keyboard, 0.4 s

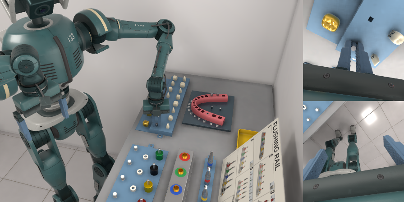R -311 553 610, 0 100 0, -67 0 -75, 110. L -2 884 969, 0 100 0, 100 0 3, 11. Base. Camera 923, -2 62 79, 100 3 0

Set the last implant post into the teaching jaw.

L> d5 r27 w1 q6 x11
